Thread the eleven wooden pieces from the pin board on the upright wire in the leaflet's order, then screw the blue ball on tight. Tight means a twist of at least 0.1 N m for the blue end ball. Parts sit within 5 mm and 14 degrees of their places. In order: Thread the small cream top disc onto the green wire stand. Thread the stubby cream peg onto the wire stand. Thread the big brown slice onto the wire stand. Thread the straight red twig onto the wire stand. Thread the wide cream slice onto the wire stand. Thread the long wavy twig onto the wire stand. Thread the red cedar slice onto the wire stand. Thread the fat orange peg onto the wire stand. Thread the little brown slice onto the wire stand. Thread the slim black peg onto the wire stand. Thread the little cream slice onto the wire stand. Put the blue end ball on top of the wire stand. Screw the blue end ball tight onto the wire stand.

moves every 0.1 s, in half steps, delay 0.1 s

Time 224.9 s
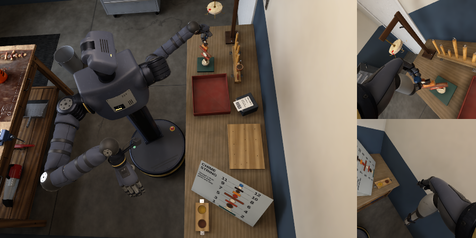C566 R423766294500600500542500409096t515488623i521606624m504606625r487607622l472604602e341746292 L506833532500600500445500417014t514467624i523438625m506437625r490457556l478458551e425810476

L502504499500536500500t502490497i499505498e485490505
L502504499500562500500e489494504
L502504499500584500500
L502504499500596500500t503489497e491464529
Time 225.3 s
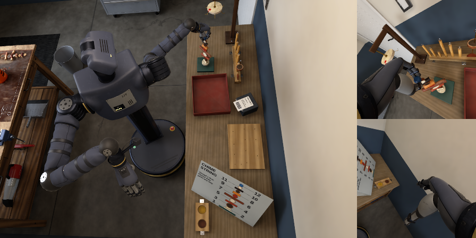C566 R423766294500600500542500409096t515488623i521606624m504606625r487607622l472604602e341746292 L506833532499600500414500448014t514467624i523438625m507437625r490457556l478458551e422806479

L502504499498600500500t503487496i499506499m499506498
L502504499498602500500t503486496e546482531
L502504499498604500500i499506498e585506522
L505504497499604498500t502487496m500505498e587488531
